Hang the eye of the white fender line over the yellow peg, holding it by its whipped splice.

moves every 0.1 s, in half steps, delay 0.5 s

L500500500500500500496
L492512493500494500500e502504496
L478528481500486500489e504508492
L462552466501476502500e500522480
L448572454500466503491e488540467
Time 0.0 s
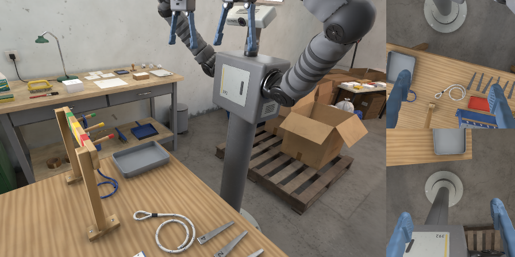C529 R490534485500600500432500574124e468499560 L533527434500600500568500426124e588504387

L438590444501456504500
L430602437501450504491
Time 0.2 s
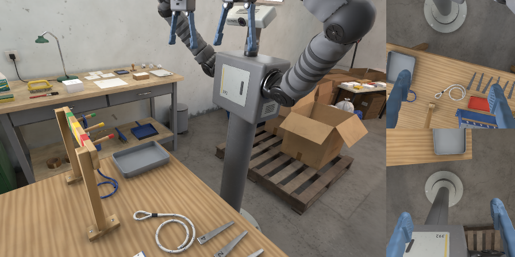C529 R490534485500600500432500574124e468499560 L533527434500600500568500426124e588504387

L425608434501446504500
L424610432501444504490
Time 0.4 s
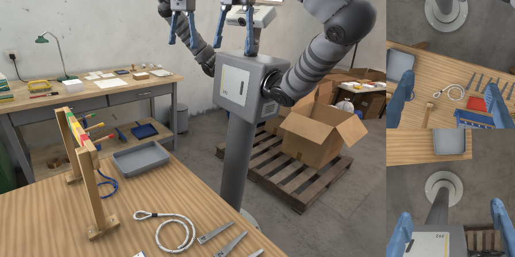C529 R490534486500600500432500574124e468499560 L531530432500600500571500430113e588504387

L424612432501442504500
L425614434502440506489
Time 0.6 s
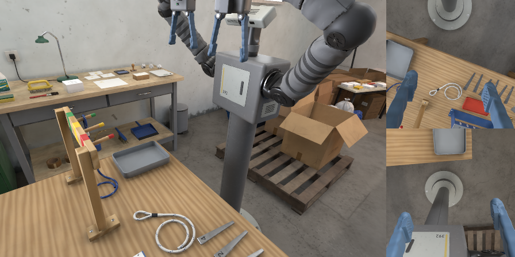C529 R490534486500600500432500574124e468499560 L526536428499600500578501437104e587507385

L426614435502438506500
L426616435502436506489
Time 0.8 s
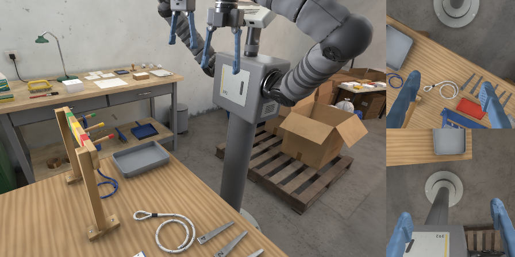C529 R490534485500600500432500574124e468499560 L520545423498600500586502450096e585512381

L426616435502434506500
L428618437503434508489
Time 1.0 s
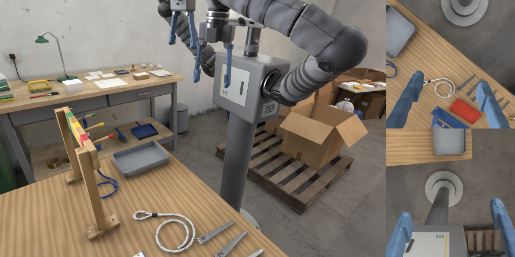C529 R490534486500600500432500574124e468499560 L514554417497600500594502465086e582518377

L432616439503432508500
L434616442503430508488
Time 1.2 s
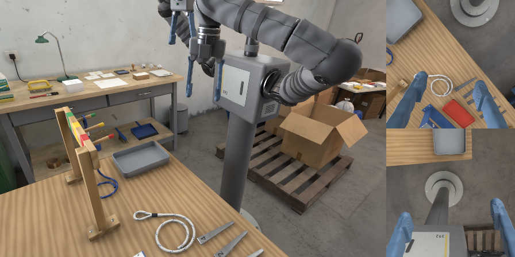C529 R490534485500600500432500574124e468499560 L507564411496600500598504482075e580524374

L436612445505430506500
L439610448505430506493
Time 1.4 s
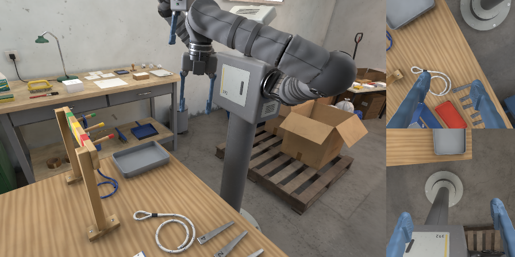C529 R490534485500600500432500574124e468499560 L501574406495600500600505501065e577531371

L444606452506430508500
L448604457506428508500
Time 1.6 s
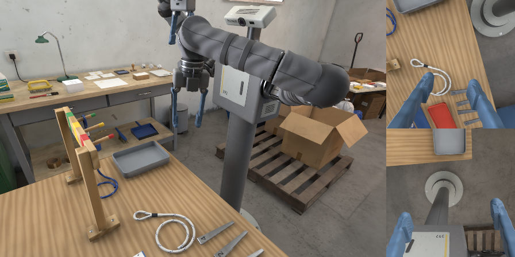C529 R490534485500600500432500574124e468499560 L495584401494600500598506520054e575537369

L451600462508428507500
L455596464508430507500
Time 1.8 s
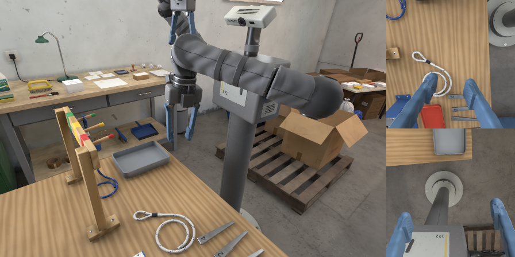C529 R490534485500600500432500574124e468499560 L490594396492600500591507540043e573543368

L459592466508430507500
L463590470508430507500e485572504
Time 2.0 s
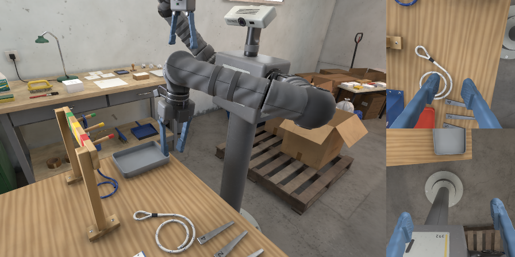C529 R490534485500600500432500574124e468499560 L485603391491600500581508558036e570549367

L466586475509430508500
L470584480510430507500
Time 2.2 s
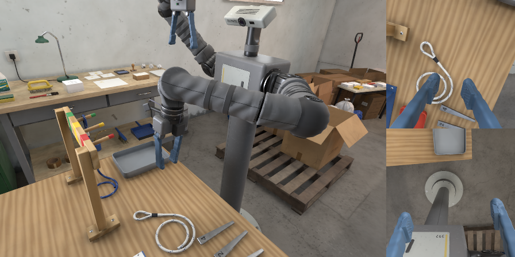C529 R490534485500600500432500574124e468499560 L480612388489599500567508574036e568555367

L474582482508440507500
L478582484506456505500
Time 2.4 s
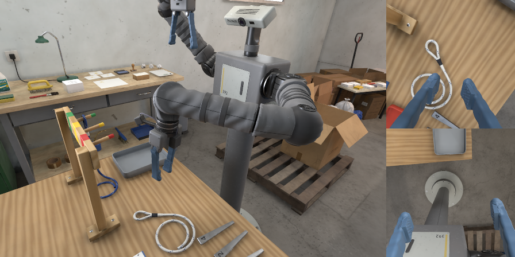C529 R490534485500600500432500574124e468499560 L477620385488599500550506586036e566561367

L483576490502474503500
L487566492
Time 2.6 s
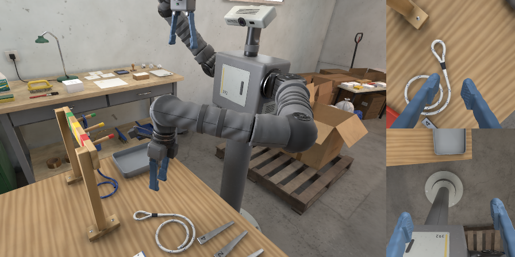C529 R490534485500600500432500574124e468499560 L474628382486599500531505595036e565567367

L492548496
hold
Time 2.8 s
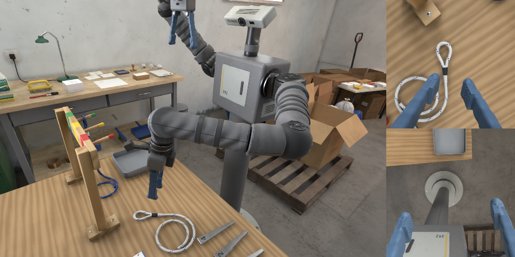C529 R490534485500600500432500574124e468499560 L471635380484599500511502599036e564573368

hold
hold
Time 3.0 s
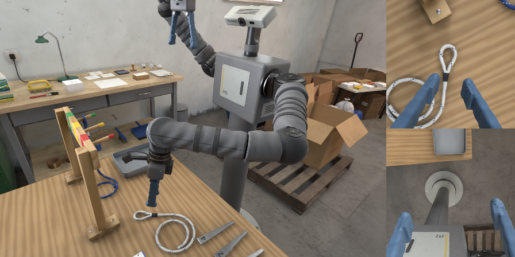C529 R490534485500600500432500574124e468499560 L469642379483599500499500600036e563578369

hold
L503502500
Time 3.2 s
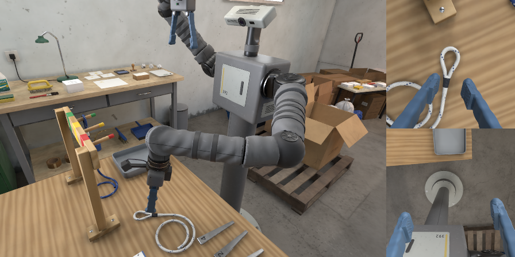C529 R490534485500600500432500574124e468499560 L468647378483599499496500600036e562581369

L504506499
L506510498
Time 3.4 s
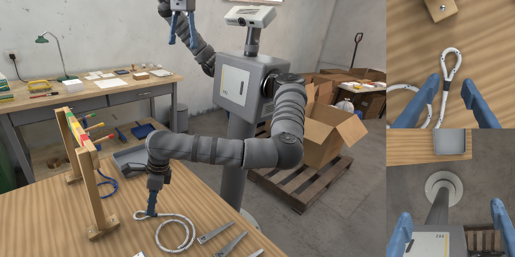C529 R490534485500600500432500574124e468499560 L468649378483599499496500600036e562583370

L506512495
L506514495
L506514495
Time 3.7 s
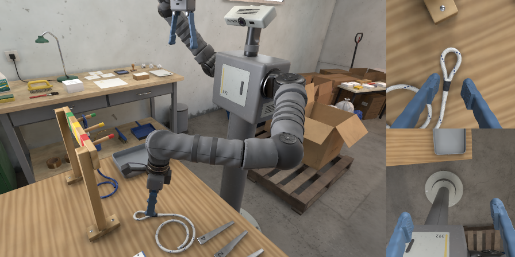C529 R490534485500600500432500574124e468499560 L468649378483598499496500600036e562583370

L506514495
L506512495
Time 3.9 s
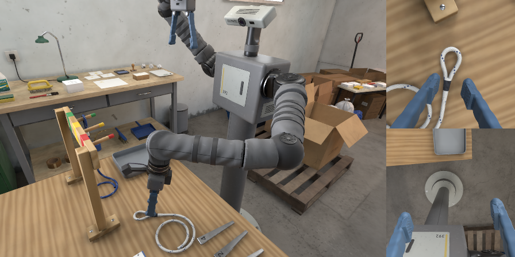C529 R490534485500600500432500574124e468499560 L468650378483598499496500600036e563583370

L505512496
L503512498
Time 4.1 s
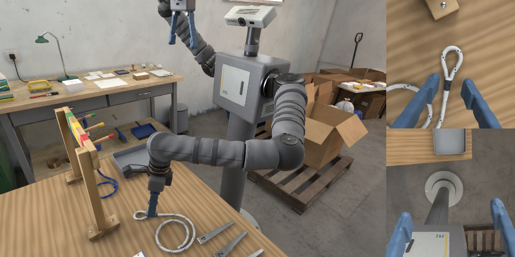C529 R490534485500600500432500574124e468499560 L469651378483598499496500600036e563583370

L502512499
L502514499
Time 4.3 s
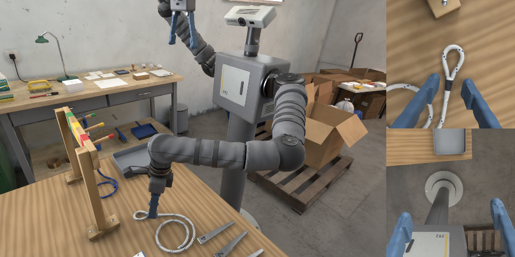C529 R490534485500600500432500574124e468499560 L469652378483598499496500600036e564584369

L500514500
L500514500
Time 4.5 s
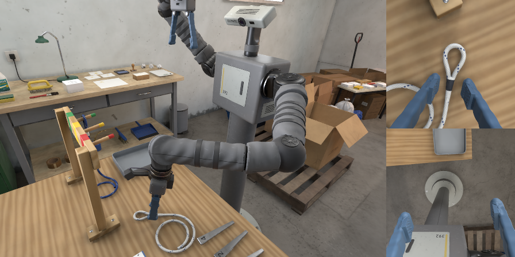C529 R490534485500600500432500574124e468499560 L470653377483598499496500600036e564584369

L500512500
L500512500
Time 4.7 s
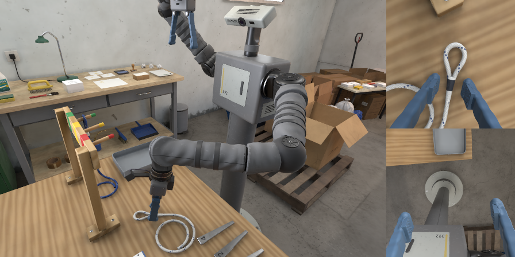C529 R490534485500600500432500574124e468499560 L470654377483598499496500600036e564585369

L500514500
L500500500
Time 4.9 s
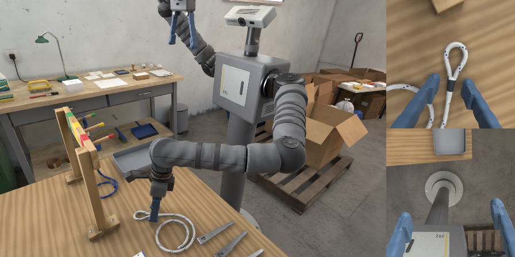C529 R490534485500600500432500574124e468499560 L470655377483598499496500600036e565585369

hold
hold
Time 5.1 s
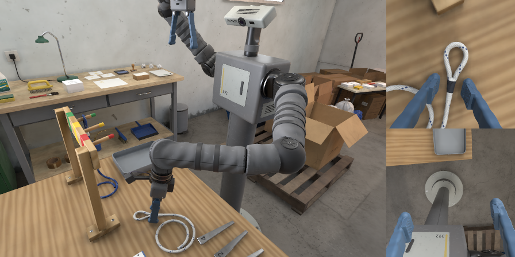C529 R490534485500600500432500574124e468499560 L470657377483598499496500600036e564586370

hold
hold
hold
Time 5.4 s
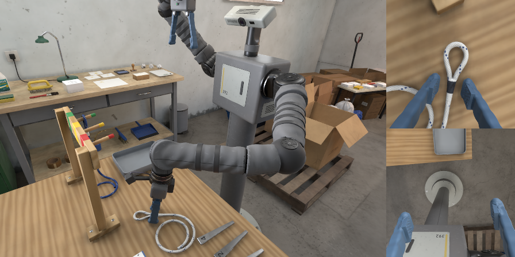C529 R490534486500600500432500574124e468499560 L470657377482598499496500600036e565586370

L500502500500500500486
L500504500500500500464
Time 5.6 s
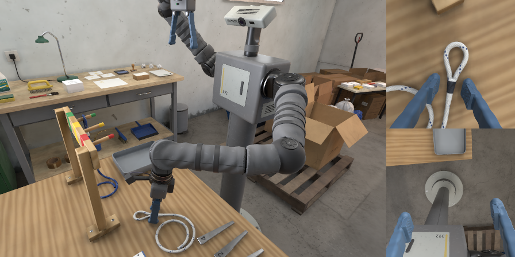C529 R490534485500600500432500574124e468499560 L470657377483599499496500600036e564586370

hold
hold
L500500500
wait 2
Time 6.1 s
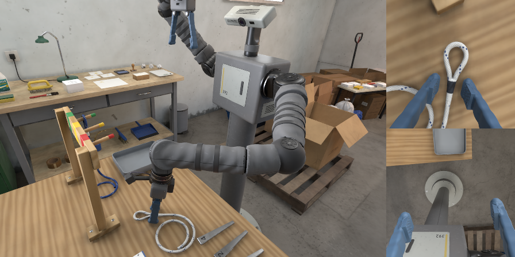C529 R490534485500600500432500574124e468499560 L470657377483598499496500600036e564586370

L502482503
L505464506
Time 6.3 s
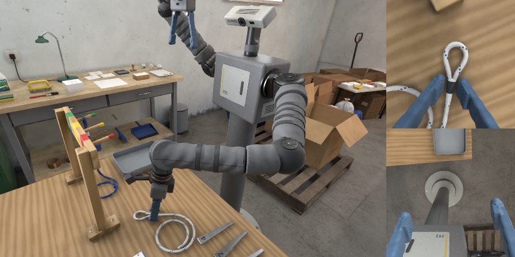C529 R490534486500600500432500574124e468499560 L470657377483599499496500600011e564586370

L507436512496496505500
L506418521493490510500
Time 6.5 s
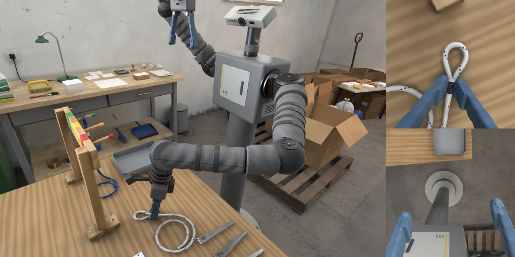C529 R490534485500600500432500574124e468499560 L470657377483598499496500600010e564587370

L501400532487484520500
L495388544485480526500
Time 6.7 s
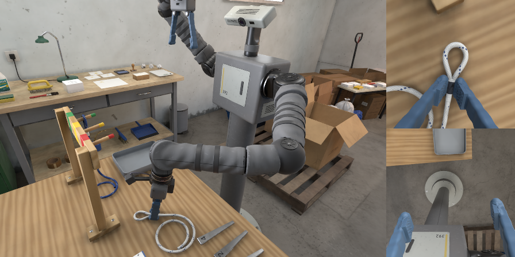C529 R490534485500600500432500574124e468499560 L470657377483598499496500600010e564587370

L487384552481480532500
L478386561482478533500
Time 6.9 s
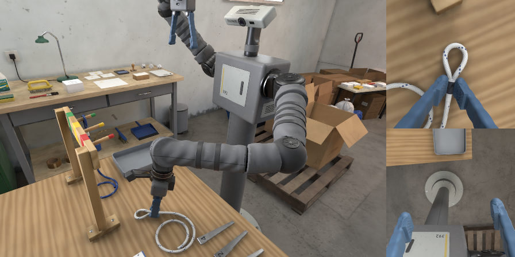C529 R490534485500600500432500574124e468499560 L471654378482598499496501600010e565585369

L470390570481478534500
L462396576482478536500e456456511
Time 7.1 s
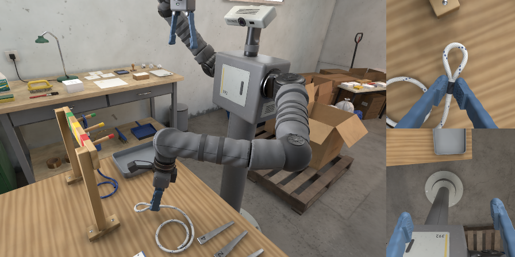C529 R490534485500600500432500574124e468499560 L471646379479598496492503600010e567583368

L456402581482478539500e443434518
L450406583483478540500e430410527
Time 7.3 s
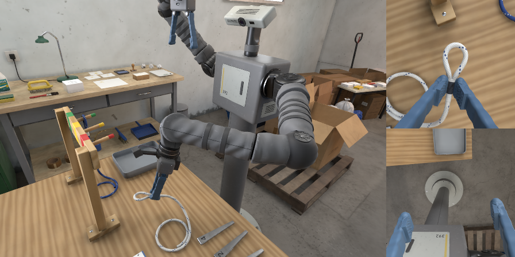C529 R490534485500600500432500574124e468499560 L471637383471595489486507599010e569580367

L442412583482478543500e420394540
L437416582482478546500e410374557
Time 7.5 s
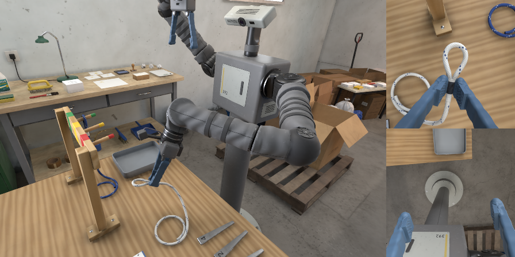C529 R490534485500600500432500574124e468499560 L469627388463591482479511597010e569577366

L431424582483478550500e405336586
L428428574482478553500e405304624
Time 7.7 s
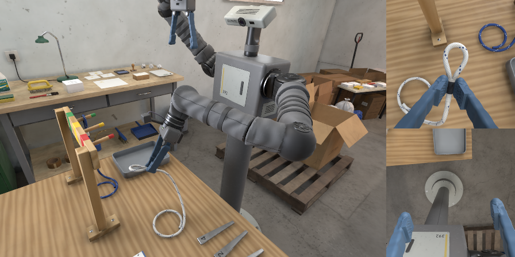C529 R490534485500600500432500574124e468499560 L466618395455585474471514595010e566573367

L429440556484480552500e414300652
L438452534487482550500e427326670
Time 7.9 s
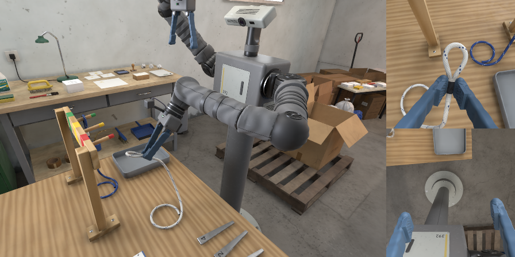C529 R490534485500600500432500574124e468499560 L461610402447578466463515592010e561567369

L450466513490486543500e446368661
L463476500492488536500e458406644
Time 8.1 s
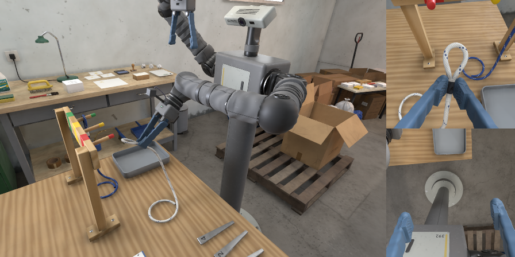C529 R490534485500600500432500574124e468499560 L455604409439568458455514588010e553557373

L472484493495492526500e469438616
L481488492497494520500e479460588
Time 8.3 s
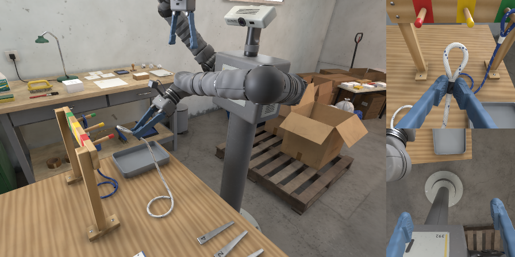C529 R490534485500600500432500574124e468499560 L449598416432555451448511585010e545541382

L488494494498496511500e488478554
hold
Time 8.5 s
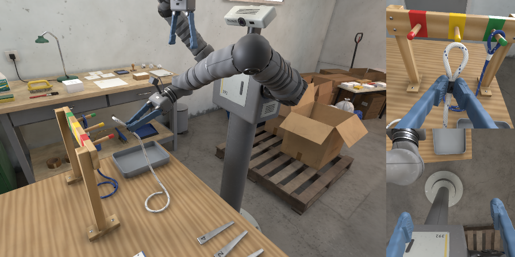C529 R490534486500600500432500574124e468499560 L444594418428543446443507582007e538525396

hold
hold
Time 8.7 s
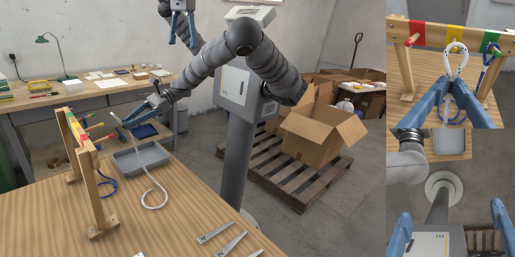C529 R490534485500600500432500574124e468499560 L440592418426534442440503580007e534516408

hold
L498512494e495502506
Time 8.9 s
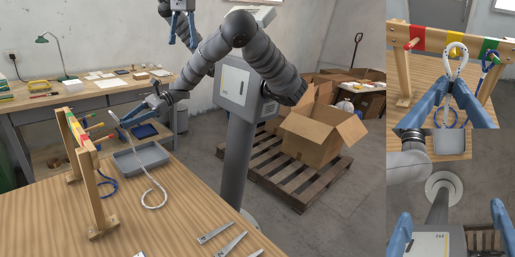C529 R490534485500600500432500574124e468499560 L439591417425529441438501579007e532512417

L495522486e488506514
L484526479e486510511
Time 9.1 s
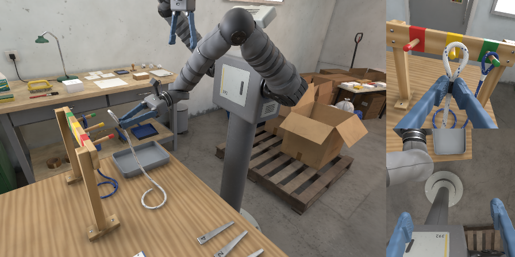C529 R490534486500600500432500574124e468499560 L438591417425528440438500578007e531511420

L475520476e487514502
L467514472e488518494
L463510470e489520488
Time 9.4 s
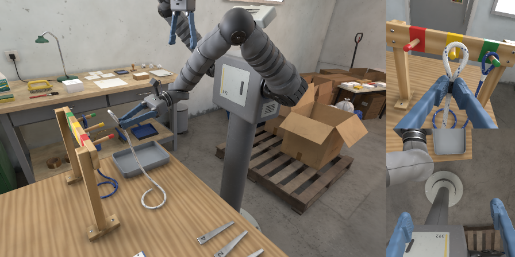C529 R490534486500600500432500574124e468499560 L438591417425528440438500578007e531511420

L459510468e489524486
L458508467e490524483
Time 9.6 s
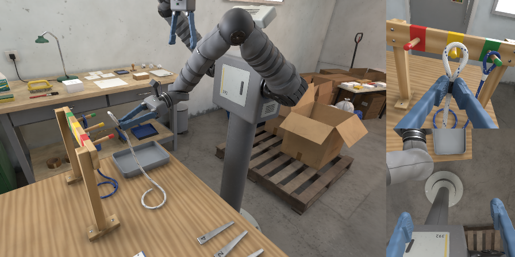C529 R490534486500600500432500574124e468499560 L438592416425528440438500578007e530511421

L460512470e489526486
L467514472e488524491
